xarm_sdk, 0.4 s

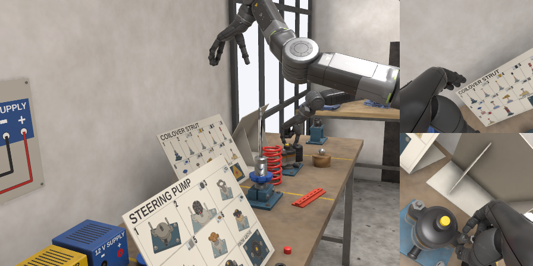R 524 -379 108, -1 -1 -100, 100 5 -2, 12, tips 14 28 124, 16 66 125, 6 44 72, -10 40 64, -21 39 56. L 614 47 501, 0 0 -100, -100 0 0, 96, tips 15 12 123, 21 -106 124, 4 -106 125, -13 -107 122, -28 -104 102. Base. Camera 78 1254 567, 47 -85 -23, -88 -48 -5
right.set_servo_cartesian([524.3, -379.2, 107.7, -179.1, 0.6, 92.8])
right.set_gripper_position(107)
right.move_thumb(14.5, 27.8, 123.9)
right.move_index(15.7, 66.1, 125.0)
right.move_middle(6.1, 43.5, 71.8)
right.move_ring(-9.8, 40.0, 64.3)
right.move_little(-21.4, 38.7, 56.5)
left.set_servo_cartesian([614.1, 46.8, 501.2, 179.9, 0.1, -89.9])
left.set_gripper_position(850)
left.move_thumb(15.1, 12.0, 123.1)
left.move_index(21.1, -105.7, 124.2)
left.move_middle(4.0, -106.2, 125.3)
left.move_ring(-12.5, -106.9, 121.5)
left.move_little(-28.1, -104.4, 102.2)
base.move(0.0, 0.0, 0.0)

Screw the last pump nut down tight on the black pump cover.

right.set_servo_cartesian([526.1, -379.7, 108.1, -180.1, 0.1, 127.7])
right.set_gripper_position(109)
right.move_thumb(14.6, 27.6, 123.9)
right.move_index(15.6, 66.0, 125.0)
right.move_middle(6.1, 43.3, 74.3)
right.move_ring(-9.8, 40.0, 66.3)
right.move_little(-21.3, 38.5, 59.3)
left.set_servo_cartesian([613.9, 46.6, 501.5, 179.9, 0.1, -89.9])
base.move(-0.1, 0.0, 0.0)
